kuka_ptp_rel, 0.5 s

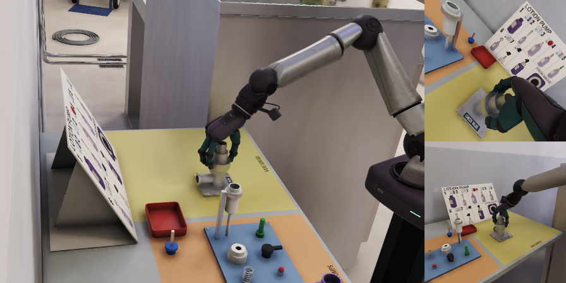R joints 83 49 68 94 -50 35 2, 535 -286 83, -2 -1 -100, 100 -9 -2, 52, tips 13 13 124, 24 79 125, 6 80 125, -10 42 56, -22 42 51. Torso joints 619. Base. Camera 1341 668 821, -55 -68 -48, -81 57 11

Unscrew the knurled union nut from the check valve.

PTP_REL {A1 -1.48, A2 9.55, A3 6.62, A4 -8.74, A5 4.56, A6 14.58, A7 -25.50}
GRIP(37.0)
